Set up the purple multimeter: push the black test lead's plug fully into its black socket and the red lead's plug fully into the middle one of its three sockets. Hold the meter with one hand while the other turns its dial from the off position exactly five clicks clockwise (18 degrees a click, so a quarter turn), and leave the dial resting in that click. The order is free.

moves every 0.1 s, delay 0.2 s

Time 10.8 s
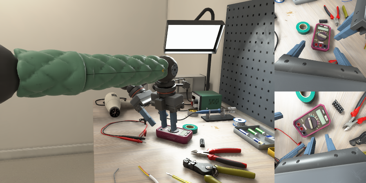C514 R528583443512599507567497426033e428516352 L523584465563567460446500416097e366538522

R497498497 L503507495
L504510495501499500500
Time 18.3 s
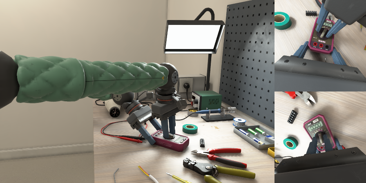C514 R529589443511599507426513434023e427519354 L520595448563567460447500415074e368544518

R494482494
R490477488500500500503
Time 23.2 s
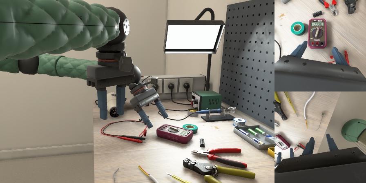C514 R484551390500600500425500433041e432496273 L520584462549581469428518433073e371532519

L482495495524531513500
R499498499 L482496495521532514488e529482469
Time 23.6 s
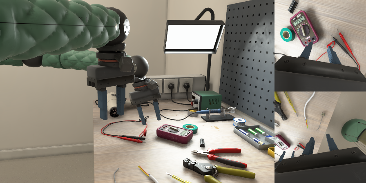C514 R484551390500600500425500433041e432496273 L513584460523596486404520481041e379522513

L489502497510520511500
L492505498506512507500
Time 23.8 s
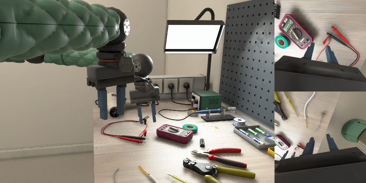C514 R484551390500600500425500433041e433496273 L509583459510599494401510504033e383517508

L496504499503506503500
L498503499501502501500
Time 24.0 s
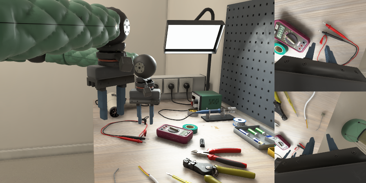C514 R484551389500600500425500433041e432496273 L507585459502600499402502518033e386516504

hold
hold
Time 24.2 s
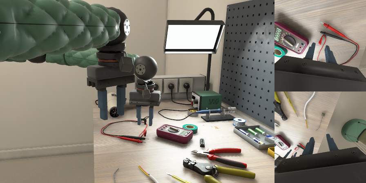C514 R484551389500600500425500433041e432496273 L507586459501600500402500521033e387516503

hold
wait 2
L499499502
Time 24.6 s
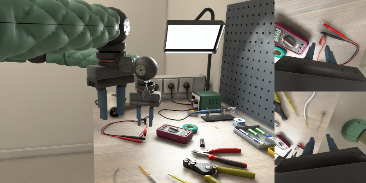C514 R484551389500600500425500433041e432496273 L507586458500600500402500521033e388516503

L498499502
hold
hold
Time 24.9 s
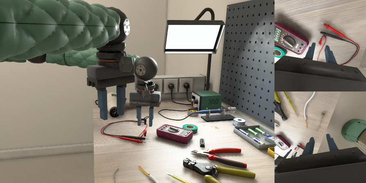C514 R484551389500600500425500433041e432496273 L507586459500600500402500521033e388516503

L499500498500501500500
L499503497500501500497
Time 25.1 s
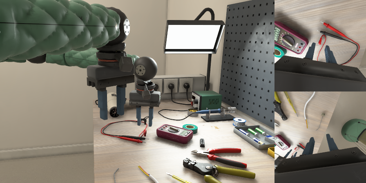C514 R484551390500600500425500433041e432496273 L507586459500600500402500521033e387516503

L499507497500501500500
L499510497500502500500
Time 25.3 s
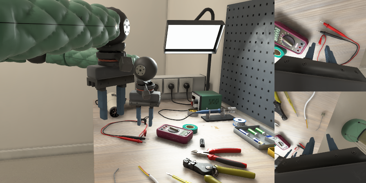C514 R484551390500600500425500433041e432496273 L507586459500600500402500521033e387517503

L499511498
L499510499500501500500
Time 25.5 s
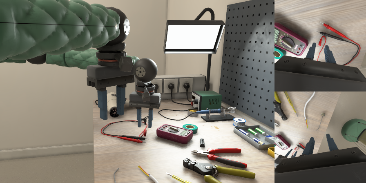C514 R484551389500600500425500433041e432496273 L507588458500600500402500522030e388518503

L499506499
L499502499500500500470
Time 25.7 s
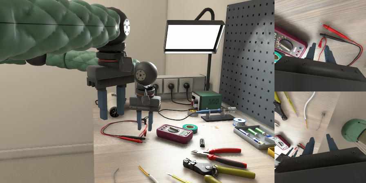C514 R484551390500600500425500433041e432496273 L507591458500600500403500523030e388519502

hold
hold
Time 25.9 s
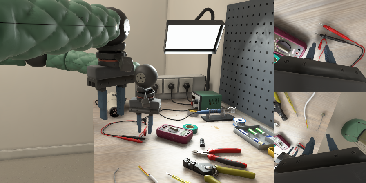C514 R484551390500600500425500433041e432496273 L507593458500600500403500524030e388520502

hold
hold
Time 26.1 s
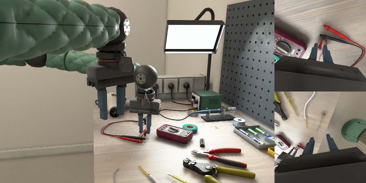C514 R484551389500600500425500433041e432496273 L507593458500600500403500524010e388520502

L500495500500503500500
L500491500500507500500
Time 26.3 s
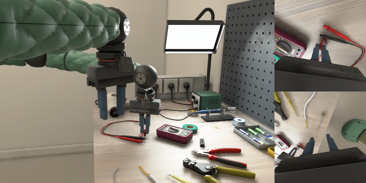C514 R484551389500600500425500433041e432496273 L507593458500600500403500524009e388520502

L502485500500513500500e508496488
L504481501500519500500e510494486
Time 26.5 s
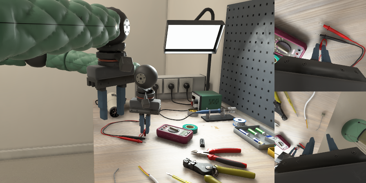C514 R484551389500600500425500433041e432496273 L507593458500600500403500525009e388520502

L509479502500527500500e513497481
L512483502500533500500e515500477
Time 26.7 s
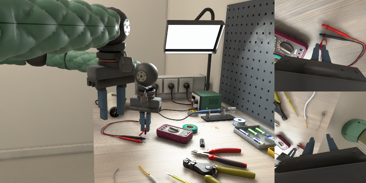C514 R484551390500600500425500433041e432496273 L508591458500600500406500534009e388519502

L517487503500538500500e517499472
L520490505500540499500
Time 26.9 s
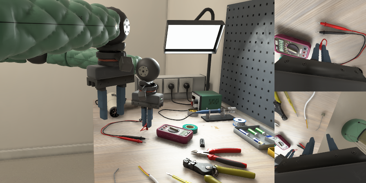C514 R484551389500600500425500433041e432496273 L510586459500600500415500552009e389516500

L521492505501541499500
L520493505501540500500
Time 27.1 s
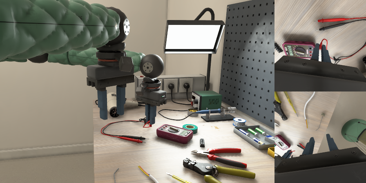C514 R484551389500600500425500433041e432496273 L513584460499600500433500574009e392515497

L516495504500535500500
L512496503500527499500e516505467
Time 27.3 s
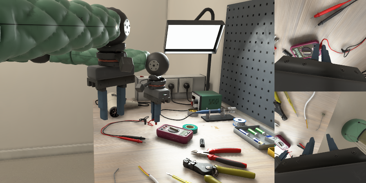C514 R484551389500600500425500433041e432497273 L519582461500600500459500591009e395515492

L507498503500517499500e513503472
L503498501500510500500
